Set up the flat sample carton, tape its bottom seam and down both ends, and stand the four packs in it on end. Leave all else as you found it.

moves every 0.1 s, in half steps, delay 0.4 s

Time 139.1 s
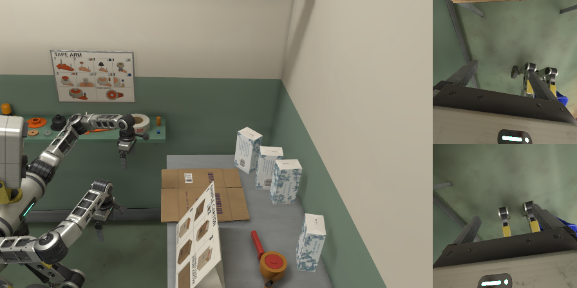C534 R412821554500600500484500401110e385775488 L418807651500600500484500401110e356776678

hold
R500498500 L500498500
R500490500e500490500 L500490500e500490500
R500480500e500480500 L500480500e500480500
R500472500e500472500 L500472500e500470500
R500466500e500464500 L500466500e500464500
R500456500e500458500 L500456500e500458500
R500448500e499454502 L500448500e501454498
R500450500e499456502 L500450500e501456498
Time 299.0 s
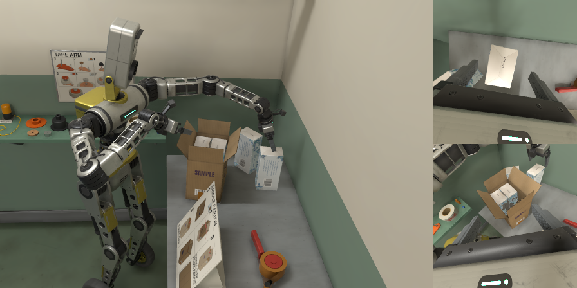C534 R479736621547557567582500443110e413730529 L589784672537593499496500400110e510733715

L503548502e502510497
L502558504500498500500
L504564505
R500500500 L505560504
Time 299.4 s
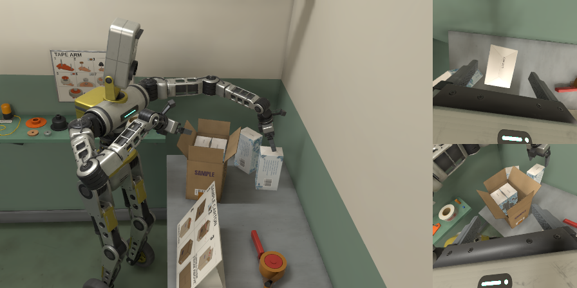C534 R478736621547557567582500443110e413730529 L589786672537593499496500400110e510734715

L502550504
L502536501
L502518501
L500506500
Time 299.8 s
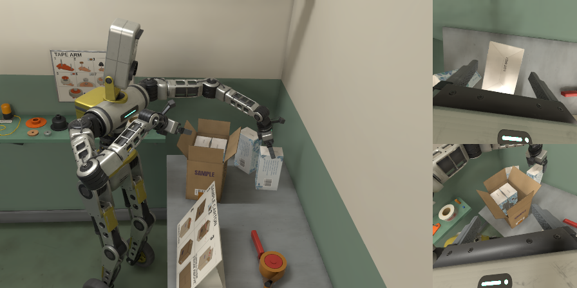C534 R479736621547557567582500443110e413730529 L590799673537593499497500400110e510739713

hold
L499500502500500500460
L499500502500500500460
L500500500500500500460
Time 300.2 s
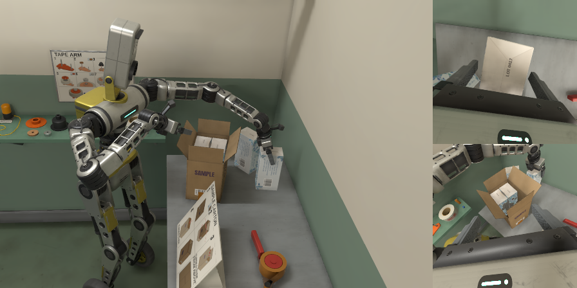C534 R478737621547557567582500443110e413730529 L590805673537593499497500400110e510741712

L500500500500500500477
hold
hold
hold
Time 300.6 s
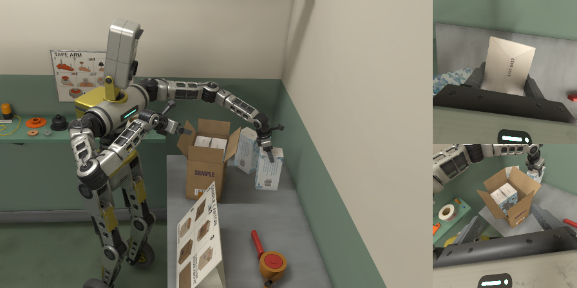C534 R478737621547557567582500443110e413730529 L590805674537593499497500400062e510741713

hold
L500486500
L501468498
L499440494500506497500
L496414492500512497500
L491390488501520496500
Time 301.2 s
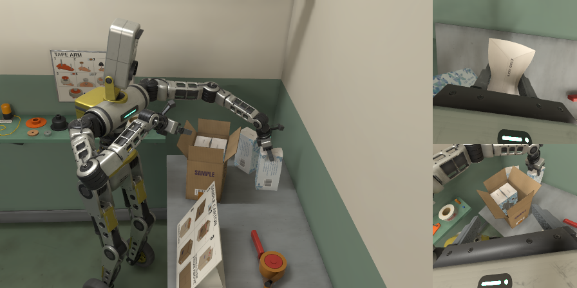C534 R479737621547557567582500443110e413730529 L590805674537593499497500400050e510741713

L486378482501530496500e493452522
L480374477501536496500e493450520
L474374478502538494500e492454517
L466376479504540495500e489452514
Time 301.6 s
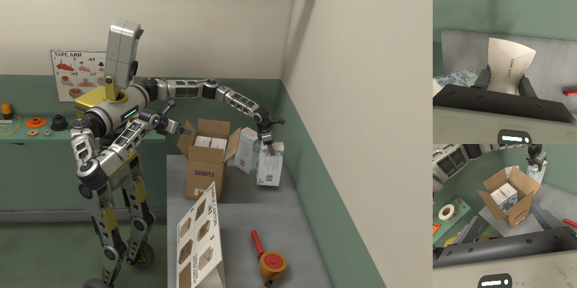C534 R479737621547557567582500443110e413730529 L590791672539592497491500400050e509734716

L457380477504544498500
L447382475504546498500
L438388476504550498500
L427396477504552498500
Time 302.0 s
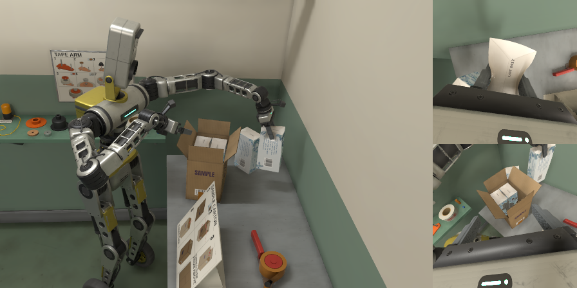C534 R479737621547557567582500443110e413730529 L585764668540591487465503406050e507724721

L414404478503554500500
L401416478503558502500e487468510
L391428478505562504500e487472510
L383442479504564505500e490480510
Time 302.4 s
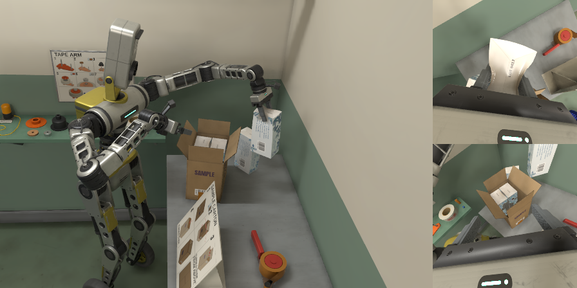C534 R479737621547557567582500443110e413730529 L573739663535590476434506425050e505716722

L377456480502564507500
L376472481503562510500
L382486483503558510500
L408496486501544508500
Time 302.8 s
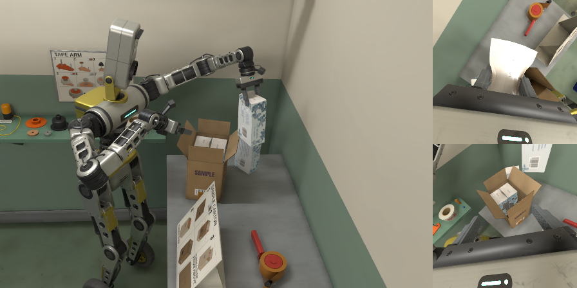C534 R478737621547557567582500443110e413730529 L551722658522592466408508461050e502711725

L439502491501530508500
L471502495500516507500
hold
hold
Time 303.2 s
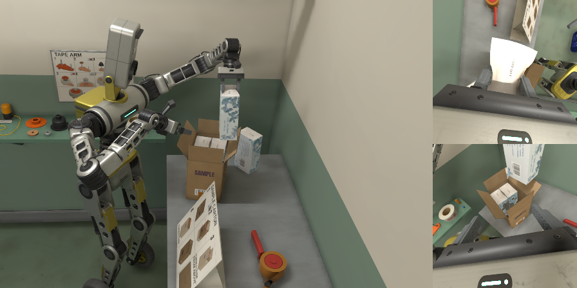C534 R478737621547557567582500443110e413730529 L525716654501593463400503505050e502710726

L500500500
hold
hold
hold
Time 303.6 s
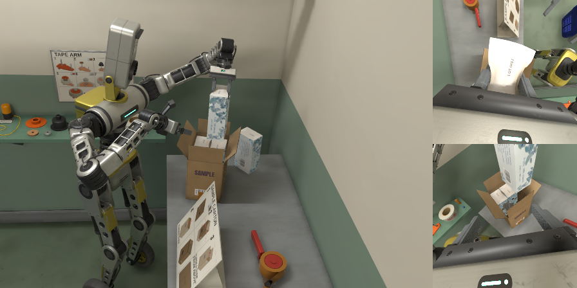C534 R479737621547557567582500443110e413730529 L520717653494593463401500515050e502711726

hold
hold
hold
hold
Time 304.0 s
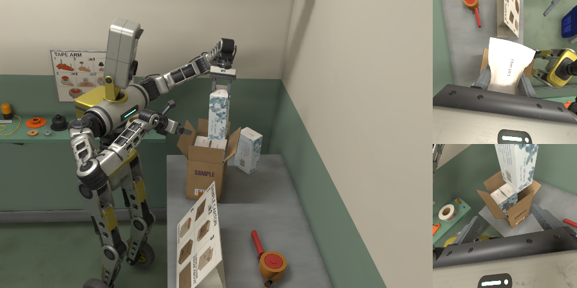C534 R479737621547557567582500443110e413730529 L520717653494593463401500515050e502711726

hold
hold
hold
hold
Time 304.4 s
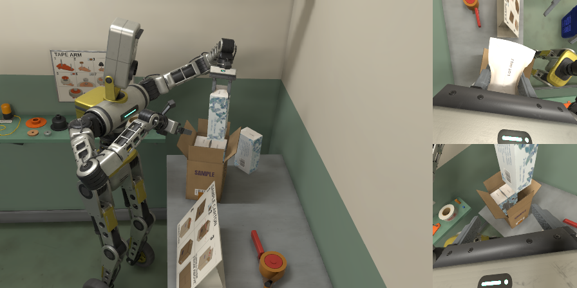C534 R479737621547557567582500443110e413730529 L520717653494593463401500515050e502711726

hold
L501510498
L504524495498500499500
L504544495e497518518
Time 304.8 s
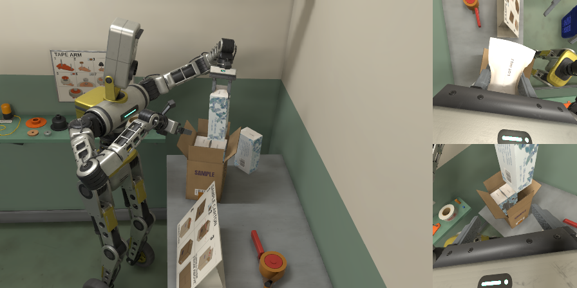C534 R479737621547557567582500443110e413730529 L520717653494593463401500515050e502711726

L504560495e496522522
L502570491
L500574487
L500570490
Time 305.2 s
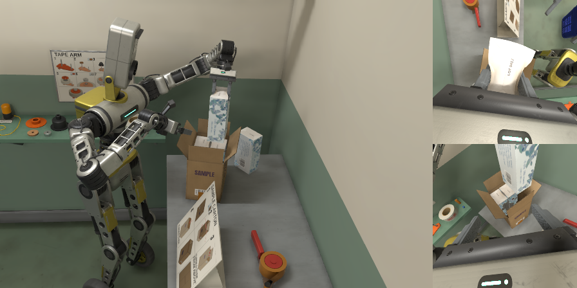C534 R478737621547557567582500443110e413730529 L520720652495592462401500515050e502713728

L500560493
L501550496
L500548497
L500554500
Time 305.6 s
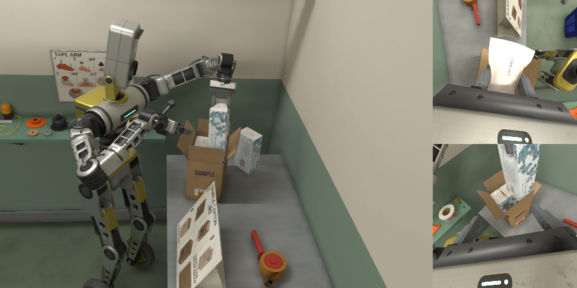C534 R479737621547557567582500443110e413730529 L520736650495593462401500515050e502720731

L499564502
L499580502e491520518
L497596500
L496602502
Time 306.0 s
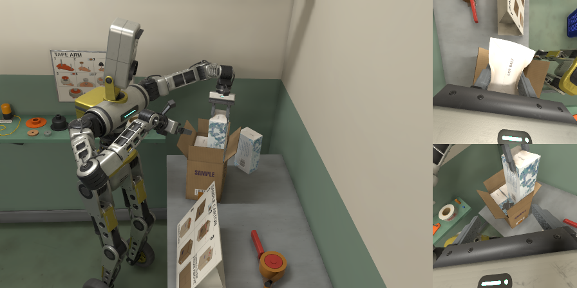C534 R478737621547557567582500443110e413730529 L521748649495592462401500515050e501725734

L496604502
L499604502
L499600502
L498590503
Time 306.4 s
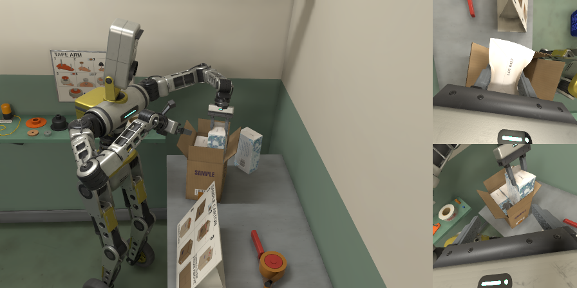C534 R478737621547557567582500443110e413730529 L520767649495593462401500515050e500731737

L498576503e498516503
L499554502
L500534500
L500520500
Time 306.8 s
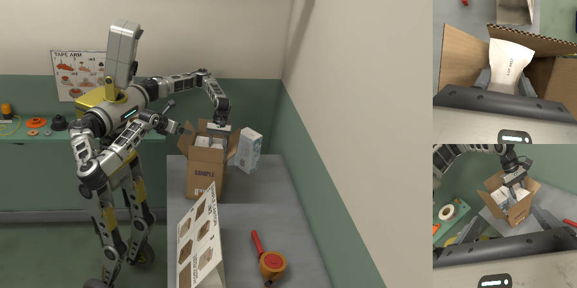C534 R479737621547557567582500443110e413730529 L520789650494592462401500515050e499738739

L499512502500500500523
L497504500
L496500499
L497496500
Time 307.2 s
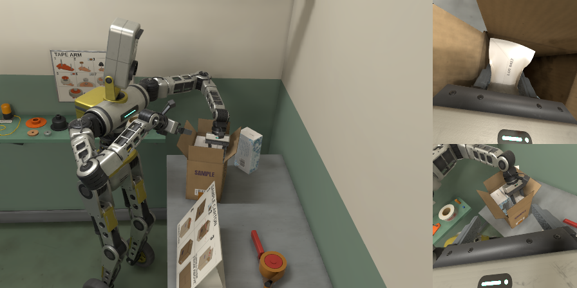C534 R479737621547557567582500443110e413730529 L520800650495592462401500515050e499739738

hold
hold
L500498500
hold
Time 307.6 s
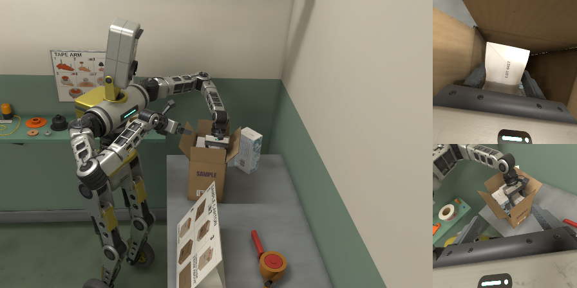C534 R478737621547557567582500443110e413730529 L519801650495592462401500515073e499740738

hold
hold
hold
L499502502
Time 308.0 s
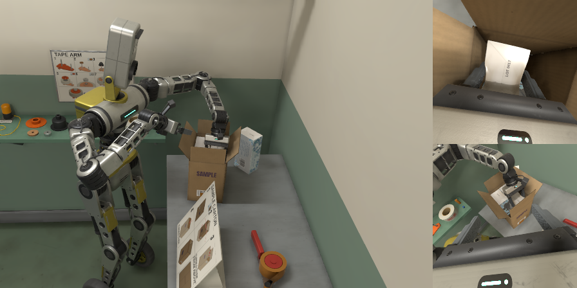C534 R478737621547557567582500443110e413730529 L519801650495592462401500515073e499740738

hold
hold
hold
hold
